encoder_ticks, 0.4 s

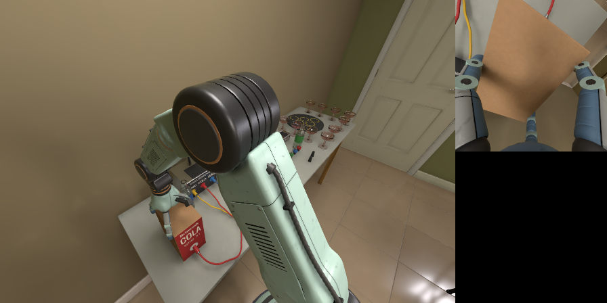R joints -12 22 109 -1 43 -82, 448 99 190, 0 0 -100, -9 100 0, 142, tips 0 -84 145, 64 39 148, -67 39 148. Torso joints 306. Base. Head -38 38. Camera 39 157 771, 62 -49 -62, -62 -79 0
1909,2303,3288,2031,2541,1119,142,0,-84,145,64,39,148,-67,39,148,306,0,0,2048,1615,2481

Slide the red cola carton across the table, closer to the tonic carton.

1940,2237,3407,2029,2490,1096,127,-1,-50,152,49,11,152,-45,15,153,306,0,0,2048,1615,2481
